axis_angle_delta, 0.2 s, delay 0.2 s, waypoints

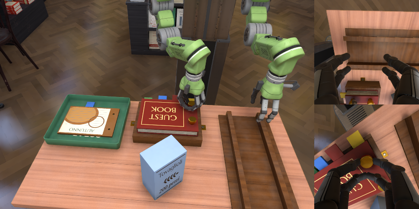R 394 -63 937, 0 0 -100, 47 88 0, 22, tips 18 -19 146, 18 20 146, -18 5 140, -18 -5 140. L 435 204 983, 0 -1 -100, 100 4 0, 79, tips 18 48 146, 18 -48 146, -18 -48 147, -18 48 146. Base. Camera 1095 -113 1609, -71 -9 -69, -12 99 0

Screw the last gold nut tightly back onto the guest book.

right position: -0.6 -0.6 0.0; rotation: 0.00 -0.01 -1.00 27.5; gripper: 0.8; thumb: 0.0 3.6 -2.1; index: 0.0 -4.8 -3.2; middle: 0.0 -2.9 -2.0; ring: 0.0 2.9 -2.0
left position: 0.0 0.1 0.0; gripper: 7.9; thumb: 0.0 0.0 0.0; index: 0.0 0.0 0.0; middle: 0.0 0.0 0.0; ring: 0.0 0.0 0.0
base: 0.0 0.0 0.0
